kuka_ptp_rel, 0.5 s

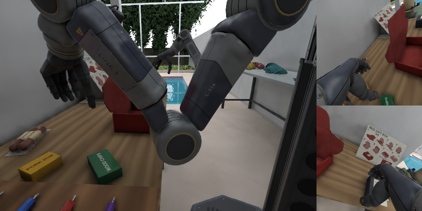R joints 22 41 7 97 32 -108 -20, 520 -292 955, 3 22 -97, 97 23 9, 71, tips 15 4 124, 21 90 125, 4 89 125, -13 90 122, -27 90 109. L joints 37 37 2 106 43 -116 -21, 450 329 957, 3 -22 -98, -97 24 -8, 70, tips 15 -4 125, 21 -89 125, 4 -90 125, -12 -90 122, -27 -90 109. Torso joints 526. Base. Camera 108 591 1064, 42 -85 -32, -90 -44 -1

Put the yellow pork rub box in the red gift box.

R: PTP_REL {A1 0.00, A2 -0.03, A3 0.00, A4 -0.04, A5 0.00, A6 0.05, A7 -0.04}
R: GRIP(70.8)
L: PTP_REL {A1 3.74, A2 -1.90, A3 -6.74, A4 -7.61, A5 -8.57, A6 12.78, A7 -3.20}
L: GRIP(78.1)
L: SET_thumb({thumb_x -0.1, thumb_y 4.1, thumb_z 0.0})
L: SET_index({index_x 0.1, index_y -4.5, index_z 0.2})
L: SET_middle({middle_x -0.1, middle_y -4.8, middle_z -0.5})
L: SET_ring({ring_x 0.0, ring_y -3.8, ring_z 0.0})
L: SET_little({little_x -0.7, little_y -3.3, little_z -1.8})
SET_base({forward 0.0, left 0.4, turn_left 0.00})
